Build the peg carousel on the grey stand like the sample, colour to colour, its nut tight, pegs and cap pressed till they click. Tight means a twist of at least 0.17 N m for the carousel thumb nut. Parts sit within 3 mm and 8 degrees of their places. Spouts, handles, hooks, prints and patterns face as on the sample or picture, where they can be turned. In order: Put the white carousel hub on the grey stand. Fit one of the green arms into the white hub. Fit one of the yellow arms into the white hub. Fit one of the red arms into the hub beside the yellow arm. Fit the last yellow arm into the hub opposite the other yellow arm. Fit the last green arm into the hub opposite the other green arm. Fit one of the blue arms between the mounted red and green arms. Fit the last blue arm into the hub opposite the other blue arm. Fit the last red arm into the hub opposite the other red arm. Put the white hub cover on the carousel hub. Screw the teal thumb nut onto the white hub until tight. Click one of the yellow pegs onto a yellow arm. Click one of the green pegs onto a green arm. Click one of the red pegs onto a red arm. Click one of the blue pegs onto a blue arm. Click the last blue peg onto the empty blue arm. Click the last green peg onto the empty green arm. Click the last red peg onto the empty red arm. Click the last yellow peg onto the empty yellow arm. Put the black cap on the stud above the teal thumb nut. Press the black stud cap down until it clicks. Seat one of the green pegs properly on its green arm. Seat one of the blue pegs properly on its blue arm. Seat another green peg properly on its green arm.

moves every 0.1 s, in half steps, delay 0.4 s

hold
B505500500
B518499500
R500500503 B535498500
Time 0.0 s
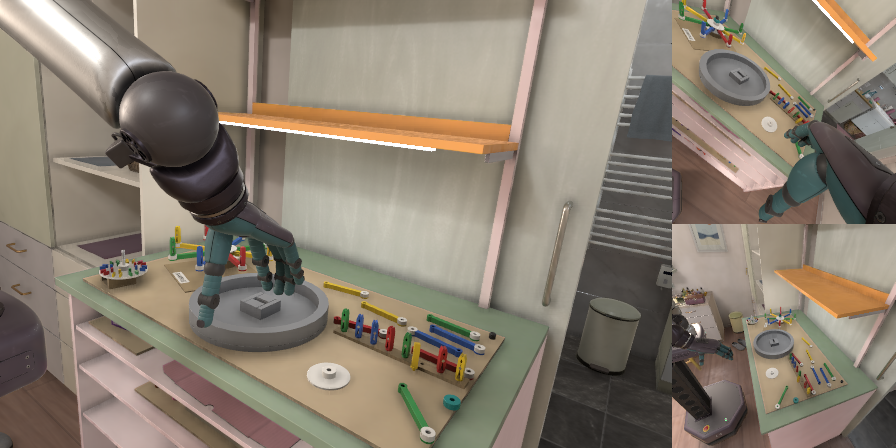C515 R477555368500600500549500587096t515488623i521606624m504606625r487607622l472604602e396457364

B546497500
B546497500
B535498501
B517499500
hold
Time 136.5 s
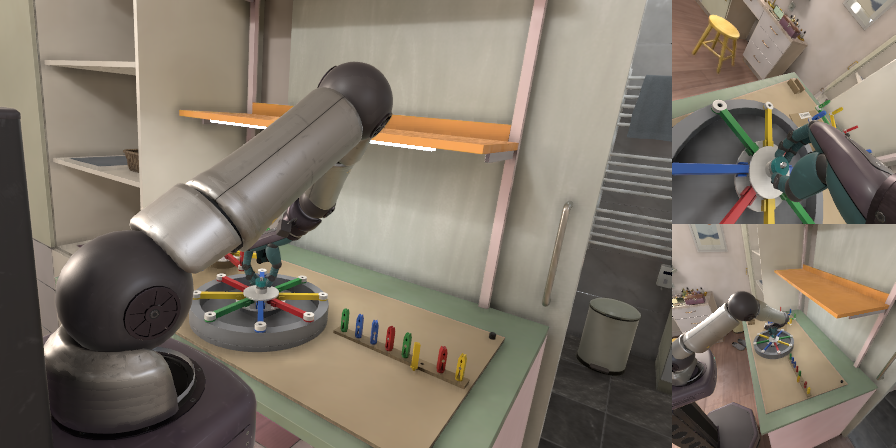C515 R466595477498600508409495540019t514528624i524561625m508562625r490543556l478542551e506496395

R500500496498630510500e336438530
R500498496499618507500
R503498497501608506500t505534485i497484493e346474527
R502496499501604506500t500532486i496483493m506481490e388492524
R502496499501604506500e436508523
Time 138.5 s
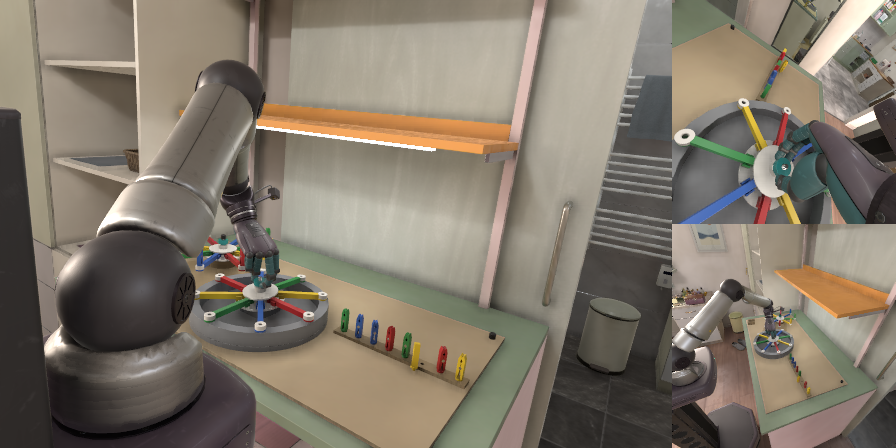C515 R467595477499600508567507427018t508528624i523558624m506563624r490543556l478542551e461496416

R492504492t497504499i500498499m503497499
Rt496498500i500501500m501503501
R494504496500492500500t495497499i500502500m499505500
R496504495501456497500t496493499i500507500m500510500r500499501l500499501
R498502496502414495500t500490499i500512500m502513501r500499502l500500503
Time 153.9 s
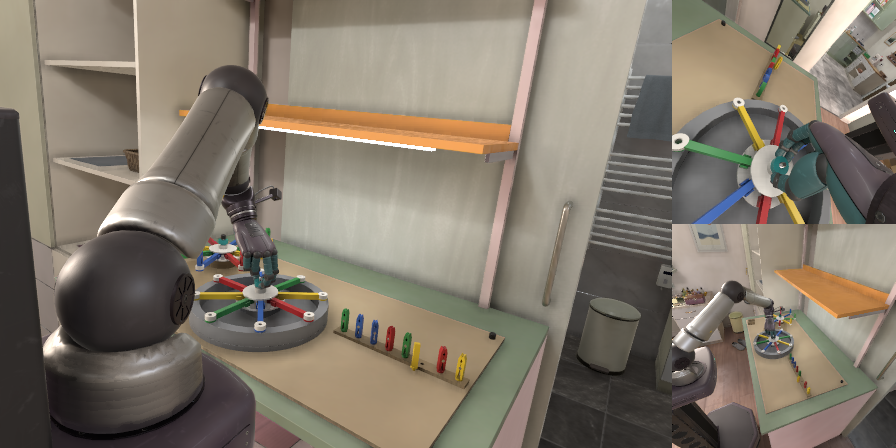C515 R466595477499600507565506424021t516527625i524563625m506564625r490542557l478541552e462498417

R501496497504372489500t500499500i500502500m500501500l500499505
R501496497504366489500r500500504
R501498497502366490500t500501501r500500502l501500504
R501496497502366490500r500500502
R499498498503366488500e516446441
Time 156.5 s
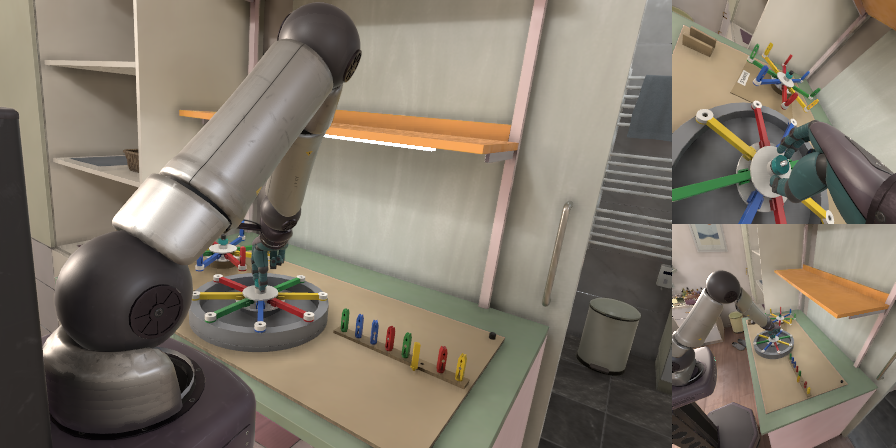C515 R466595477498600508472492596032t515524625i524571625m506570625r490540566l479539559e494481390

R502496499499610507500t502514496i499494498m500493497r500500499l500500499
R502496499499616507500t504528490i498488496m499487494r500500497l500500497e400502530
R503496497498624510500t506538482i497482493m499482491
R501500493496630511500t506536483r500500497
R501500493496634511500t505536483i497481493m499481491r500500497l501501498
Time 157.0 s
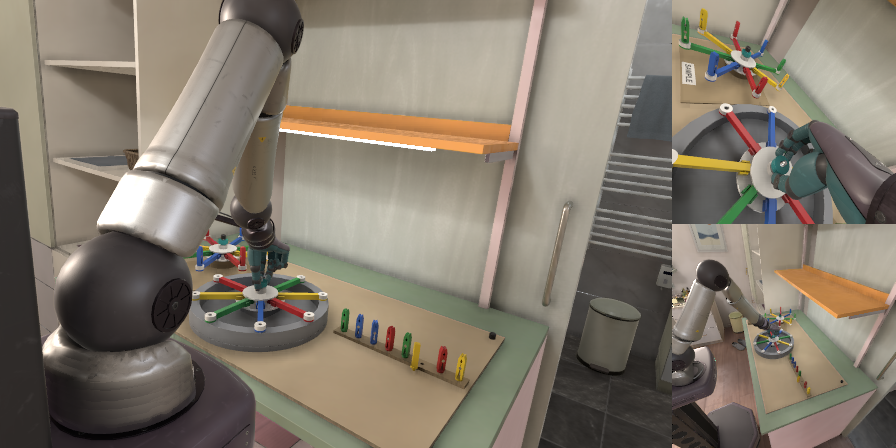C515 R466595477498600508528493596023t514528625i524565626m507565626r490540566l479539559e476475393

R498500494496634511500l501501498
R498500494496636511500r500500497l501501498
R498500494496634511500l500500498
R498498494497636512500i498481493r500501497l500500498
R498498496497634512500
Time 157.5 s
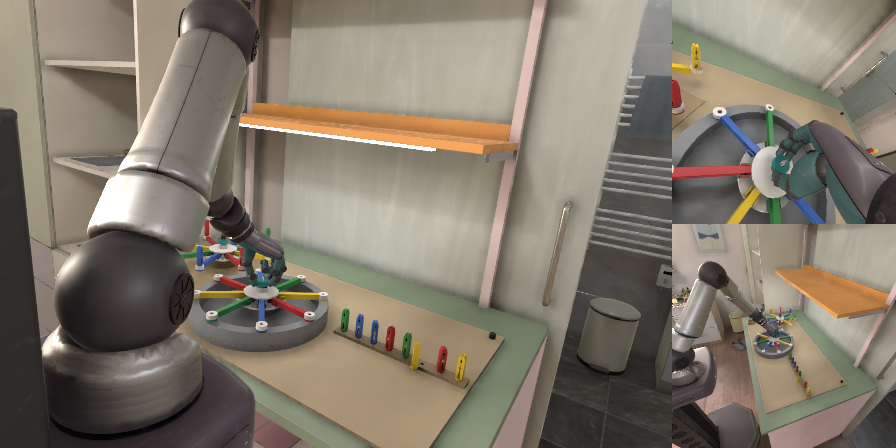C515 R467595477498600509593498538019t515531624i523564625m506564625r490540561l479540556e461478401

R498498496497622512500m500482492r500501498l500501498
R498498496497582508500
R498498496498542505500i497482493m499483492r500501498
Rt503529489i497487496m498486495l500501499
Rt503527489i497488496m498487495
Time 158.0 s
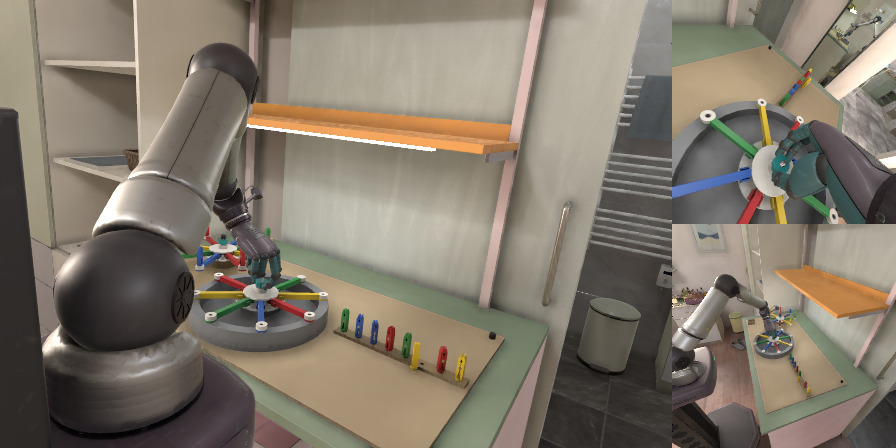C515 R467595477499600509584505445018t515530624i524563625m506564625r490541558l479540553e460491413

Rt503528489r499501499
Rt503528489i497487496
R501500497t501513496i499494498m500494498
Rt500499500i501500500m500501500r501499500
Rt500498500i501503500m500503500
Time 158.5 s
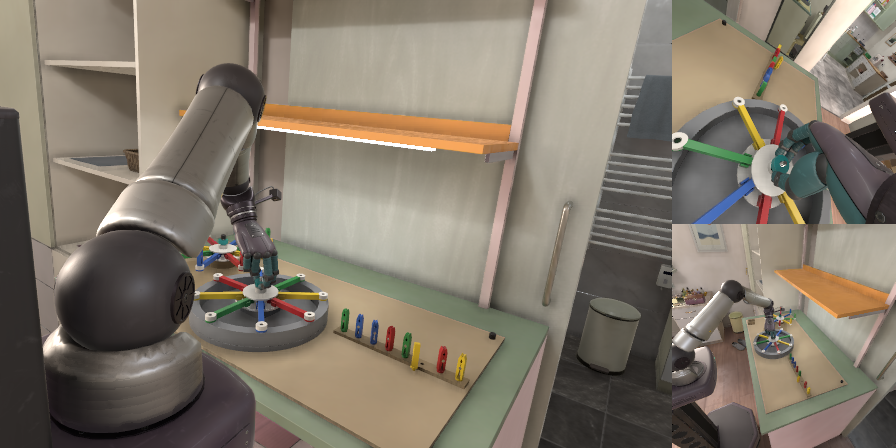C515 R466595477499600507566506425019t515530624i524563625m506563625r490542556l478542551e461498417

R501500497t500497500i500505500m500505500
Rt499490499i500512500m500512500r500500503l501498502
Rt499489499i499511500m500508500r499499504l500499503
Rt500493499i499506500r499499507l501498506
Rt500499500i499500500l500499504
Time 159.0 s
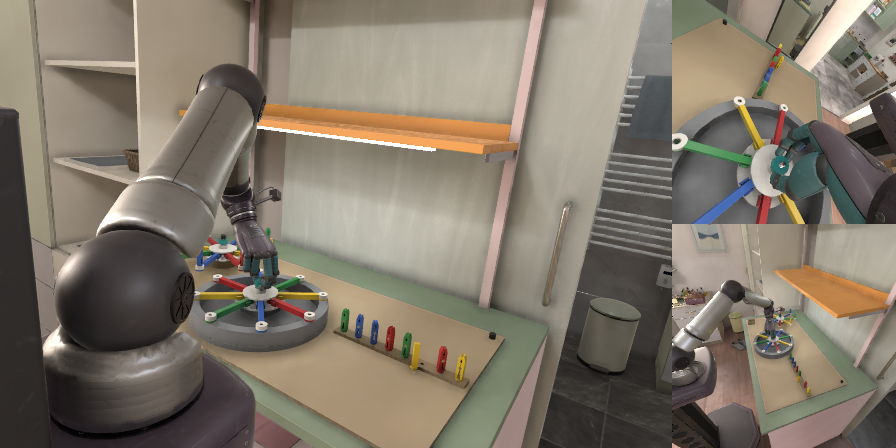C515 R466595477498600507566507425024t516527625i525565625m506565625r491542556l478542551e462498417

hold
Rm501500500r500500502l500500502
R501498497501470497500t500501500r500500502
R501498497502428495500r500500502
R499498498503390492500r500500502l500500501e483440460
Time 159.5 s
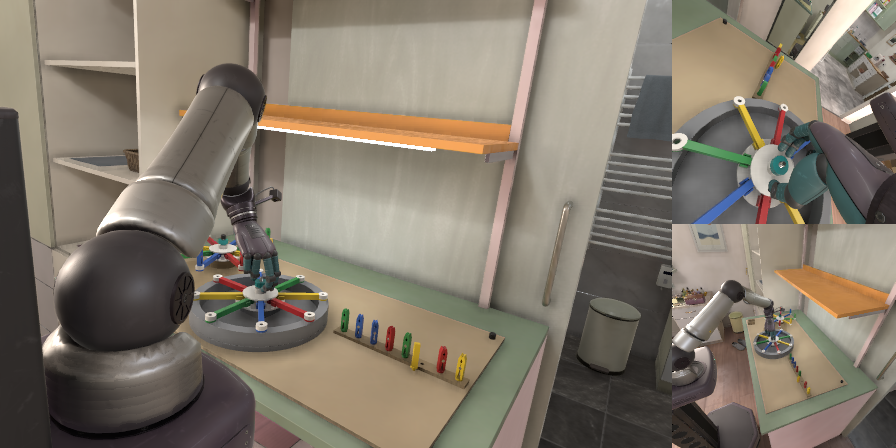C515 R466595477498600508566507425041t515518624i524574625m506574625r490540563l478540556e462498417

R498496496502372490500l500500501
R500496496504366489500
R500498496503366488500
R501498497504366489500l501499501
R499498498503366488500
R499498498502368490500e520456446
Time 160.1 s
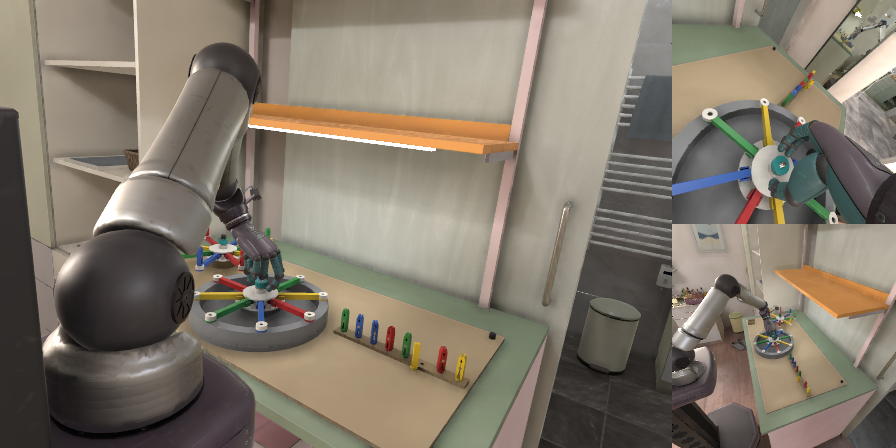C515 R466596477498600508594505466040t515519624i524574625m507574625r490540566l478540558e460490412

R498498496502370490500
R499498494502374490500e546476460
R501500493502380490500e587492469
R501500493501384493500
R500500496501380493500
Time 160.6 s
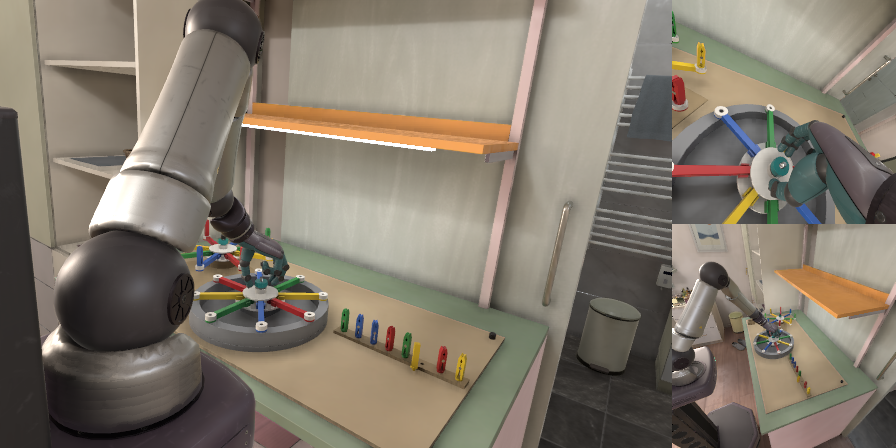C515 R467595477499600508582497558040t515519624i524574625m507574625r490540566l479539560e463478400

R503496497503386492500
R506496498504420494500
hold
R504496500503488501500
hold
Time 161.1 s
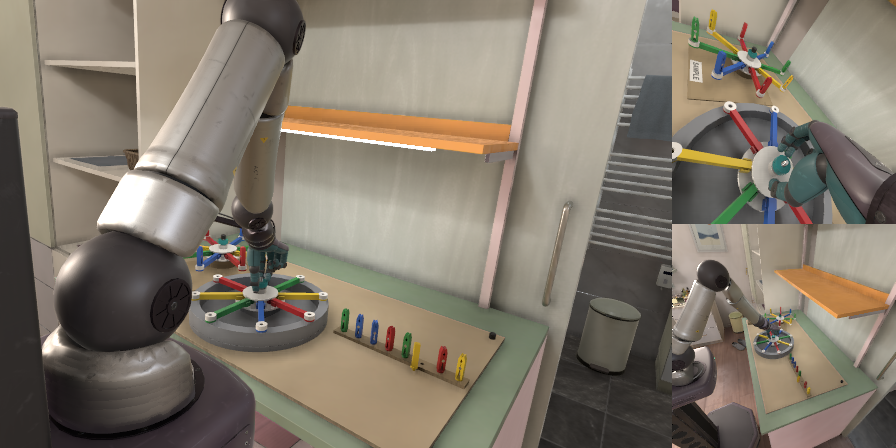C515 R466596477498600507507493600040t515519624i524574625m507574625r490540566l479539560e479476393

hold
R503498501t500502500i500498500m500498500
Rt500504500i500496500m500495500
Rt500504500i500496500
R500498500500506500500t500504500i500496500m500495500
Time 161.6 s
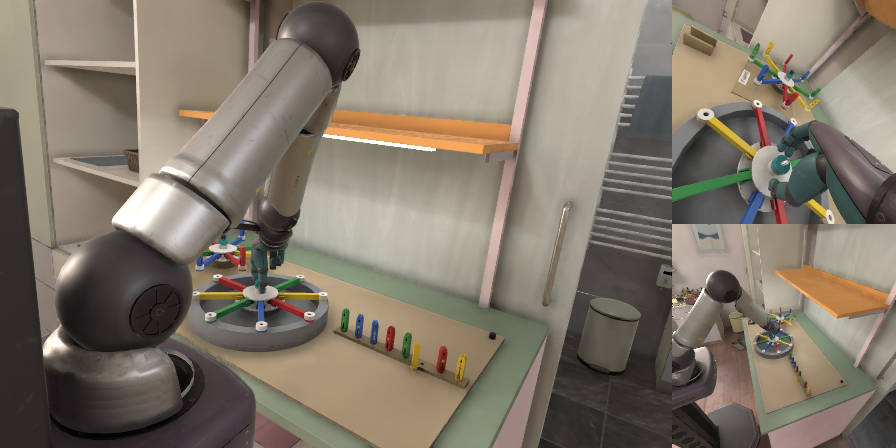C515 R466595476499600508472492596040t515519624i524574625m507574625r490540566l479539560e494481390

R500498500500542504500t500504500i500496500m500495500
R499498498499582507500i500496500e388462523
R501498497498608510500t500503500i500496500m500495500e345458530
R501496497499614507500t500503500i500496500m500495500e336468530
R504494498499616507500t500504500i500496500m499500500e373488529
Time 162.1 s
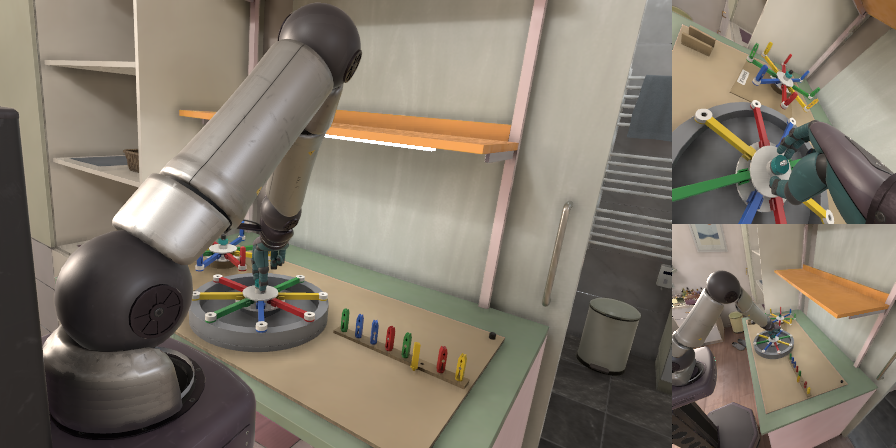C515 R466595477498600508473492596032t515523624i524570625m507569625r490540566l479539560e494481390

R504496498499624507500t500499500i500496500
R505498496497630508500i500496500e458524540
R501500493496634511500t501502500i500501500m500499500
R499502492494636511500t502518496i499496499m500493498r500500499l500500499
R499500492494636511500t504532489i498490496m500486494r500500497l500500497
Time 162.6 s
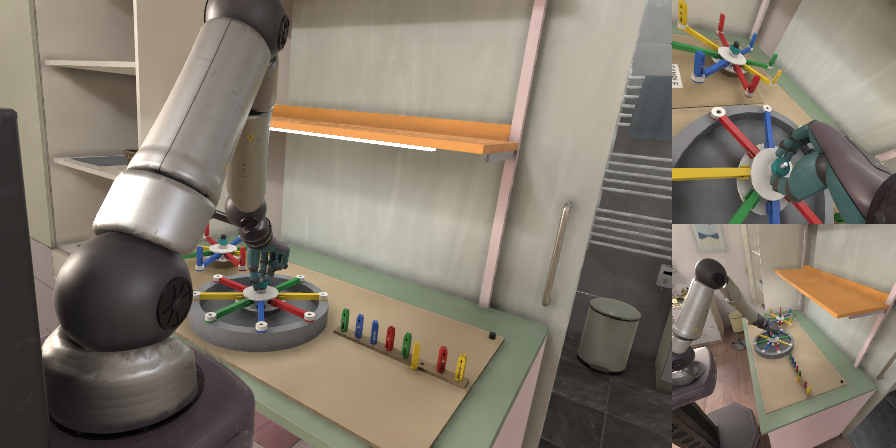C515 R466595478497600508538493592024t515525624i524564625m507565626r490540566l479539560e469475395

R497500493494636511500t505539484i497482493m499483492l501500497
R499500494496636511500t505536484i497481492r500500497
R498500494497636512500i497480492m499483492r500500497l501501497
R498498496497634512500e502576556
R498498496498610510500r500500497
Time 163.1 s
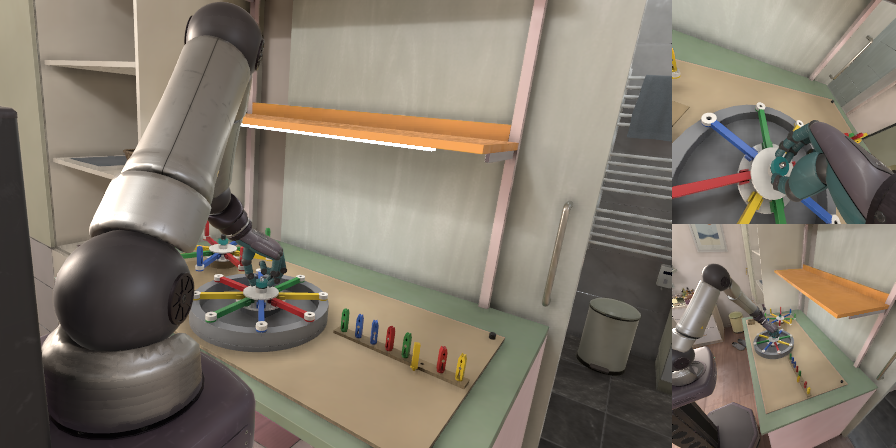C515 R467595478498600509597500523020t514528624i524563625m506563625r490540565l479539559e462482404

R499498498499570507500t504536484r500501497l500500498
hold
Rm501484493r500501497l500500498
hold
hold
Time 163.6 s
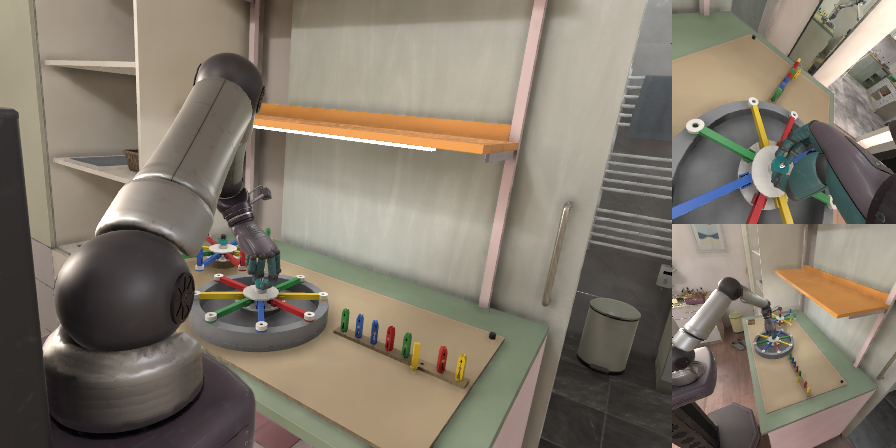C515 R467595477499600508575506435018t515529624i524562625m504562624r490540561l479540555e461495416

R498498496t501519494i498490497m500492497
Rt499500500i500499500m499500500r500500501l500500501
Rt500498500i500502500m499502500
R498500496500492500500t500497500i500504500m499504500
R499500498501458497500t500491499i500511500m500511500r500500502l500500502
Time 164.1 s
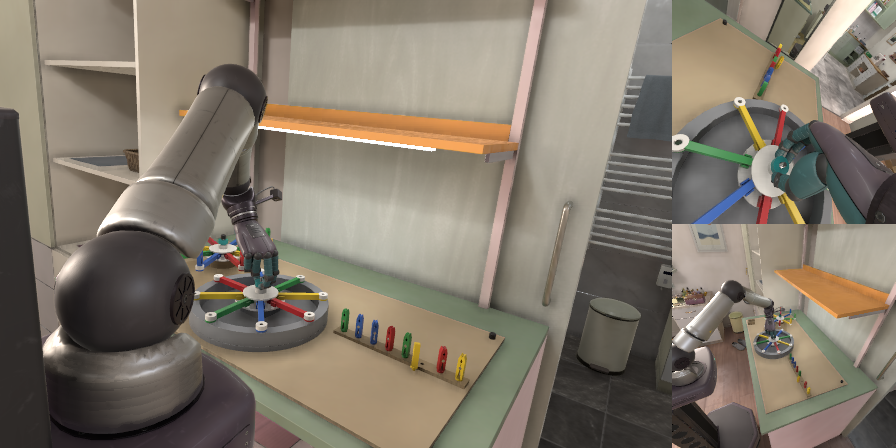C515 R467595477499600508566507425018t515529624i524562625m505562624r490541557l479540552e462498417

R501500497501416493500t500490499i500513500m501511500l500500503
R501496497502384490500t500494500i500509500m502507501l500500503
R500496496502370490500t500499500i500503500r500500502l500500503e492430447
R500496496502366490500i500499500m501500500l500500503
R501498497502366490500t500502500m501500500r500500502l500500502
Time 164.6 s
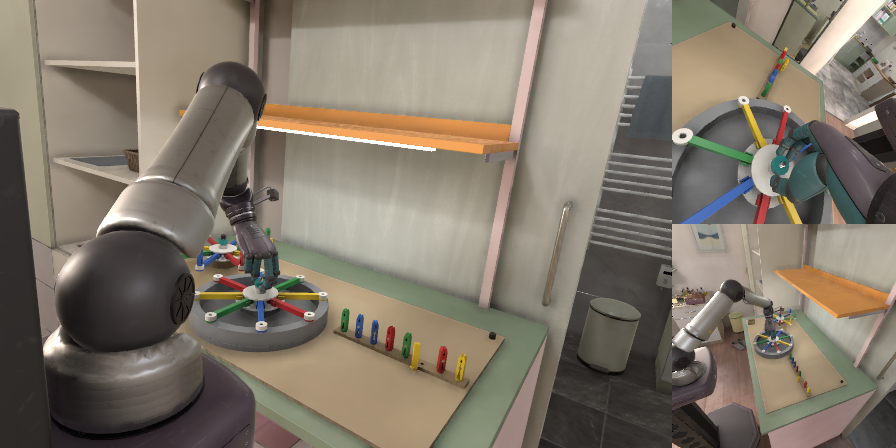C515 R466596477498600508574507433033t515522624i524569625m504569625r490541559l478540554e462497417

R501498497503366488500r500500502l500500502
R501498497504366489500l501500501
R500498496504366489500r500500502
R500498496504368489500r500500502l501499501
R499500494502372490500e562482462
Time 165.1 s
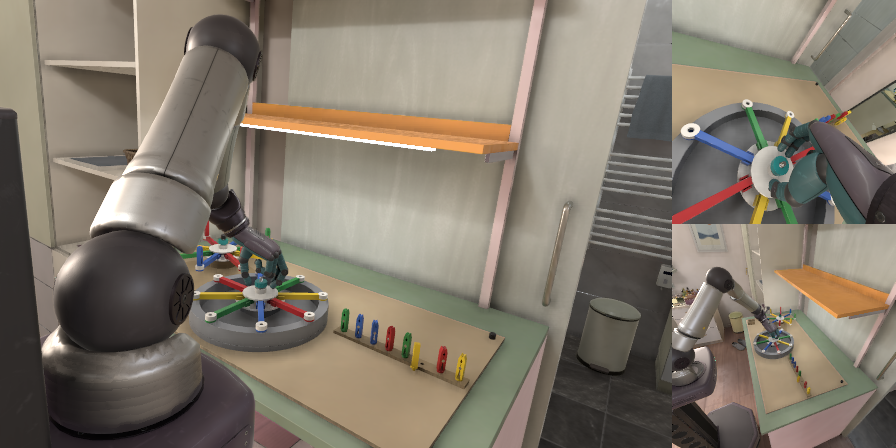C515 R466595477498600507598501519041t515519624i524575625m506574625r490541562l478540558e461484406

R499500494502376490500r500500502e599498468
R501500493500378491500r500499501
R503498497503376492500r500499501
R506496498504402494500
R508494499503440497500
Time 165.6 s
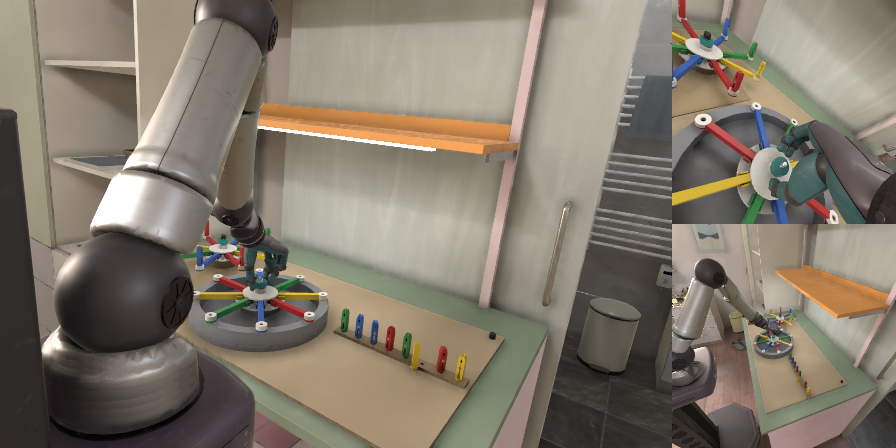C515 R466595477499600508541493591040t515519624i524574625m506574625r490541565l479539560e468475396

hold
hold
hold
hold
hold
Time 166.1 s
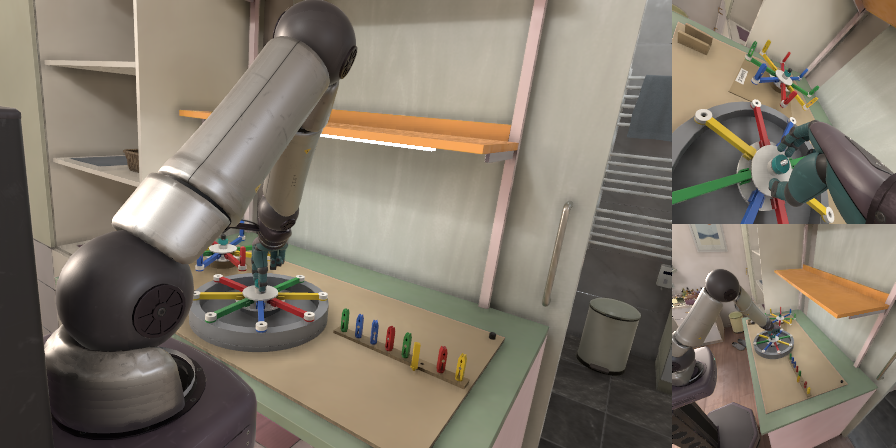C515 R466595476499600508473492596040t515519624i524574625m506574625r490540566l479539560e492480390

Rt500502500i500498500m500497500
Rt500504500i500495500m500495500
R499500498t500504500m500495500
Rt500504500i500495500m500495500
Rt500504500i500495500m500495500
Rm500495500
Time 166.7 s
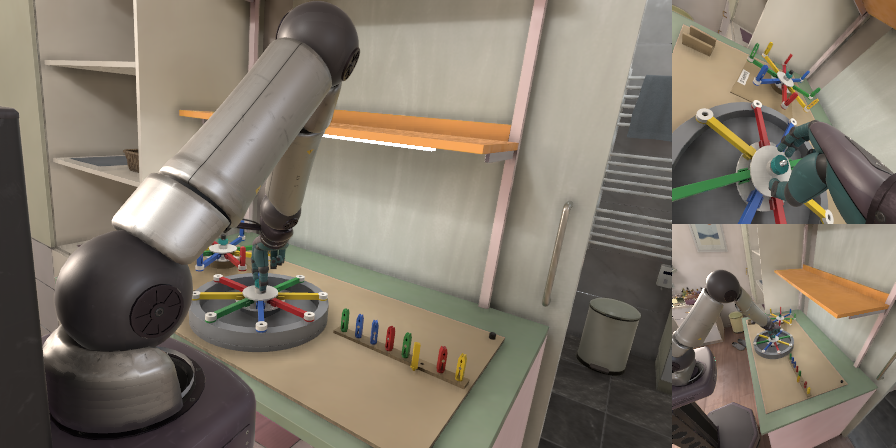C515 R466595477499600508472492596039t515520624i524574625m506574625r490540566l479539560e493480390

Rt500504500i500495500m500495500
R501500497t500504500i500495500m500500499
Rt500504500i500495500
Rt500502500i499499500m500497499
Rt501515496i498492498m499489497r500501498l500501498
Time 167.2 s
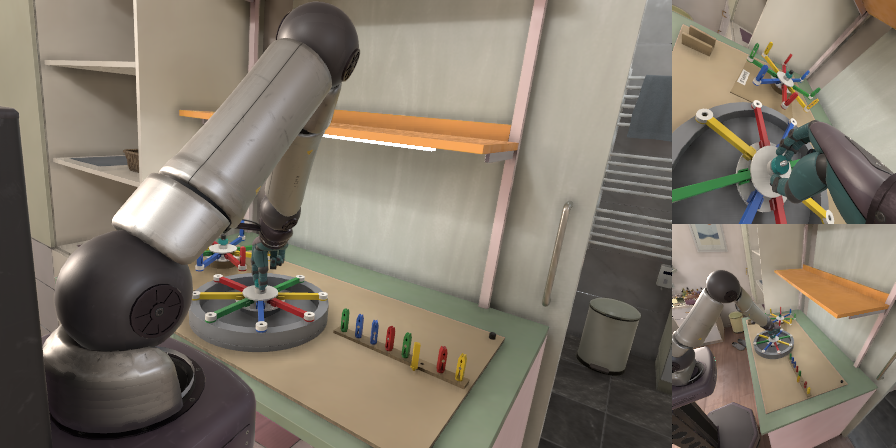C515 R466595477499600508472492596026t515525624i524566625m506566626r490540566l479539560e494481390

Rt503525491i498487495m499484495r500500497l501500497
Rt503527490i498486495m499485494
Rr500500497l501500497
R501498497t503527490i497486495m500485494r500500497
R501498497499530503500l500500497
R499500498499572507500r499500497l500500498
